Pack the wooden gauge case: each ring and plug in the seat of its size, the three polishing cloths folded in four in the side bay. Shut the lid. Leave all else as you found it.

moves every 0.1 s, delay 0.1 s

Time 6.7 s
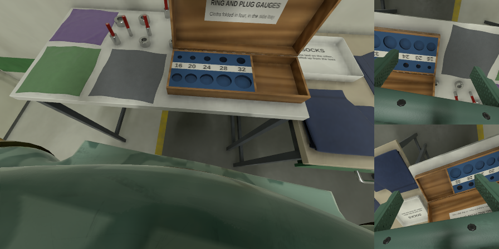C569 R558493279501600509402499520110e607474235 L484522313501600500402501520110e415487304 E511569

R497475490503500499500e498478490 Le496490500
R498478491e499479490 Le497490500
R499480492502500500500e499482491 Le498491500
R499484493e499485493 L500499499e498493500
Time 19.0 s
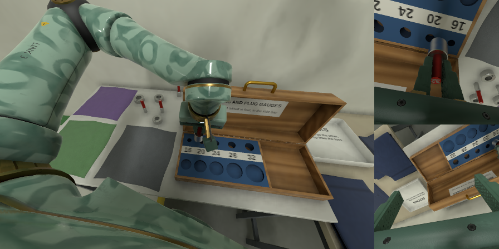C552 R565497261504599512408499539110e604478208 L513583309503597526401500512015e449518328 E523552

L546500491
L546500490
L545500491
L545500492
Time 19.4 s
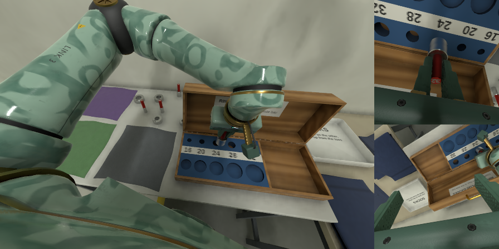C552 R565497261504599512408499539110e604478208 L532584306503597526401499512015e467519324 E523552

L545501493
L544503496
L542506500
L533509507501500499500
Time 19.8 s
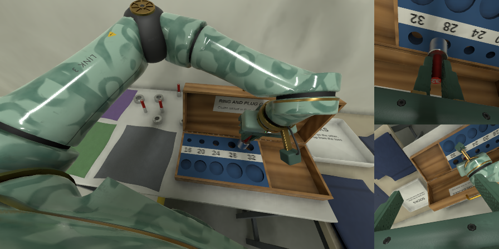C552 R565497261504599512408499539110e604478208 L551586304503597525401499512015e483521317 E523552

L524511512
L516509512
L510507509
L506503505
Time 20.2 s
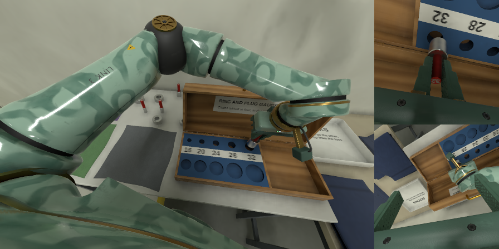C552 R565497261504599512408499539110e604478208 L558590309503597526401500512015e488524314 E523552

hold
hold
L499499500
hold
L500501500
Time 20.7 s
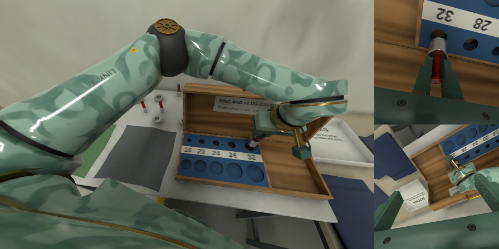C552 R565497261504599512408499539110e604478208 L559590309503597526401500512015e489525314 E523552

L500503500
L500505500
L500505500
L500505500
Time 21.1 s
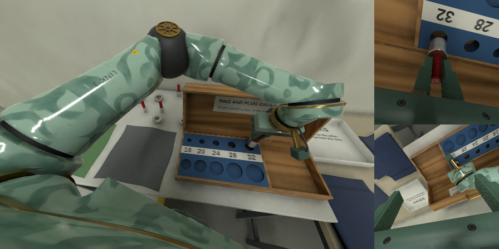C552 R565497261504599512408499539110e604478208 L559593309503597526401500512015e489526314 E523552

L500504500
L500504500
L499504500
L499505500
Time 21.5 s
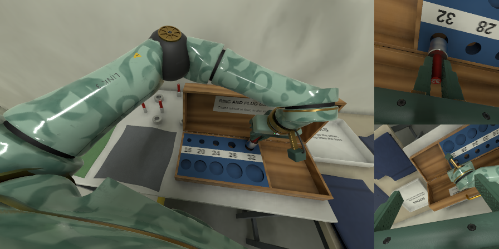C552 R565497261504599512408499539110e604478208 L559595310503596526401500512015e489528314 E523552

L499505500
L500505499
L500505499
L500499499
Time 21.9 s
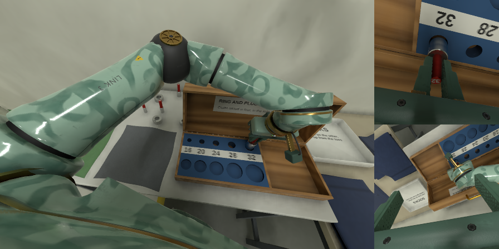C552 R565497261504599512408499539110e605478208 L559597310503596527401500512015e490529314 E523552

hold
hold
hold
hold
hold
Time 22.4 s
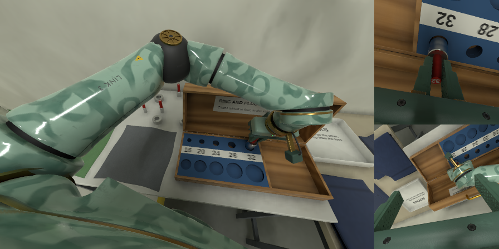C552 R565497261504599512408499539110e604478208 L559597310503597526401500512015e489529314 E523552

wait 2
L499501498
L499503498
L499505498
L500499499
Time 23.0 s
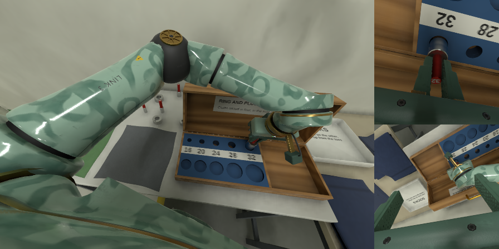C552 R565497261504599512408499539110e605478208 L559597309504596527401500512015e490529314 E523552

hold
L500498501
hold
hold
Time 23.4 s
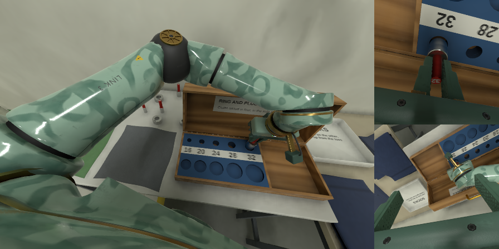C552 R565497261504599512408499539110e605478208 L559597309503597526401500512015e489528314 E523552

hold
L500498499
L499497499
L499497498499500501500
L499498498498500501500
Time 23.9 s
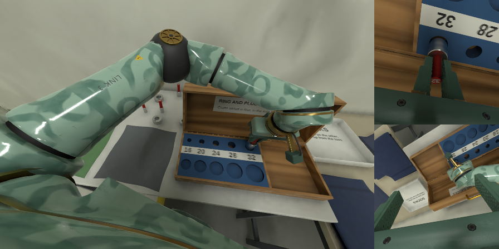C552 R565497261504599512408499539110e604478208 L559596309503597526401500512015e489528314 E523552

hold
L499499499499500500500
hold
hold
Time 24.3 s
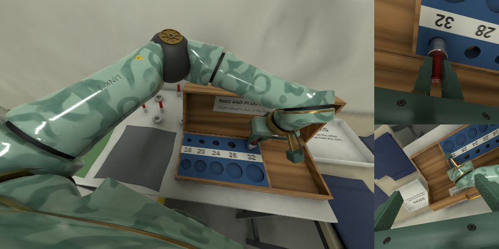C552 R565497261504599512408499539110e604478208 L559596309502597524401499512015e489528314 E523552

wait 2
L500498500
L501498500
L501499500
L500501500
L500502500
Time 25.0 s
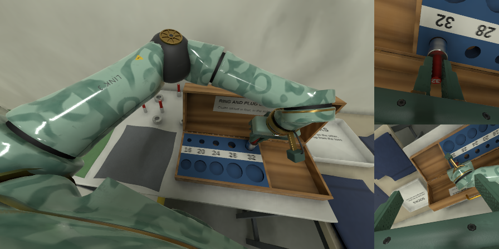C552 R565497261504599512408499539110e604478208 L559596309502597523401499512015e489529314 E523552

L500502499
L500502499
L499503499
L499504500
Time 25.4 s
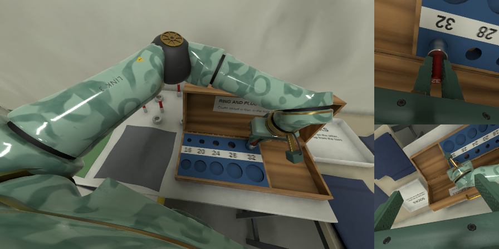C552 R565497261504599512408499539110e604478208 L559598309502597523401499512015e490529314 E523552

L499505500
L500505500
L500505499
L500505499
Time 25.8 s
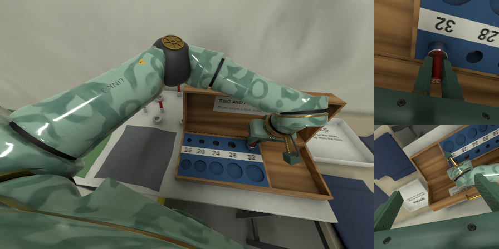C552 R565497261504599512408499539110e604478208 L559600309502597524401499512015e490531314 E523552

L499504499
L499504499
L500504499
L500505499
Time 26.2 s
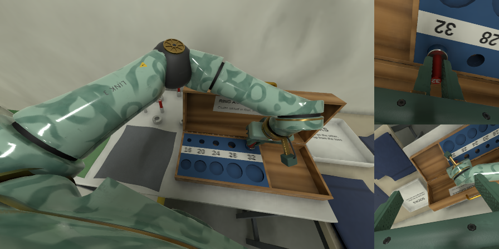C552 R565497261504599512408499539110e604478208 L559603309502597524401500512015e490533314 E523552

L500505499
L499505499
L499504499
L500499499
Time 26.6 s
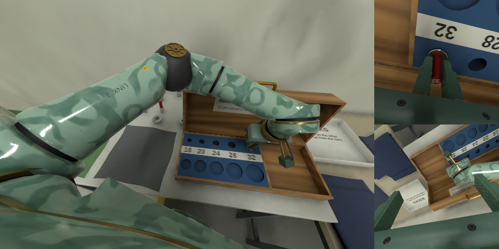C552 R565497261504599512408499539110e605478208 L559605309503597524401500512015e490534314 E523552

hold
hold
hold
hold
hold
